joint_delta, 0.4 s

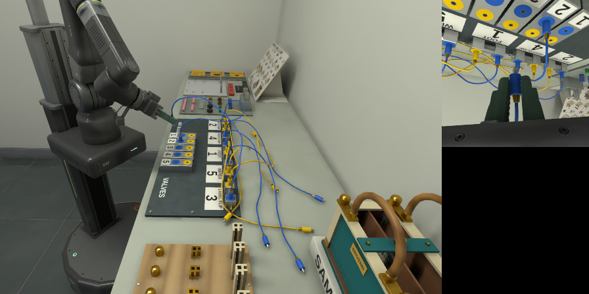R joints 8 13 123 68 51 -129, 348 95 165, 33 68 -66, -93 36 -10, 12. Torso joints 490. Camera 946 -493 570, -46 71 -53, 82 57 4

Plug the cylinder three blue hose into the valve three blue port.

R492684484532470359488
